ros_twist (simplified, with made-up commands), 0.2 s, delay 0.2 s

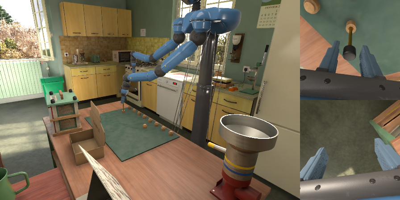R 469 -698 1055, 0 0 -100, 0 100 0, 94. L 600 -110 907, 19 -5 -98, 27 96 0, 42. Base. Camera 576 1397 1453, -14 -93 -34, -99 14 2

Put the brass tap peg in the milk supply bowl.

right_twist: {linear: {x: 0.000, y: 0.000, z: 0.000}, angular: {x: 0.00, y: 0.00, z: 0.00}}
right_gripper: {position: 0.094}
left_twist: {linear: {x: 0.000, y: 0.000, z: 0.000}, angular: {x: 0.00, y: 0.00, z: 0.00}}
left_gripper: {position: 0.013}
cmd_vel: {linear: {x: 0.000, y: 0.000}, angular: {z: 0.00}}
